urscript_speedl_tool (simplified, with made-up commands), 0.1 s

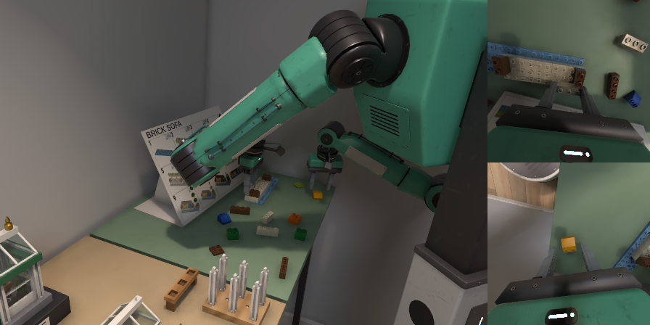R 309 554 1177, 1 98 20, -100 1 -2, 50. L 61 558 1144, -1 100 0, -35 0 -94, 47. Base. Camera 608, 3 38 92, 100 -7 0

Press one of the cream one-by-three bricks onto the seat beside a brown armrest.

right: speedl(in_tool([0.002, -0.004, -0.003, 0.00, 0.00, 0.00]), a=5)
right: rq_move(140)
left: speedl(in_tool([0.007, 0.006, 0.038, 0.00, 0.00, 0.00]), a=5)
left: rq_move(170)
set_base([0.000, 0.000, 0.00])
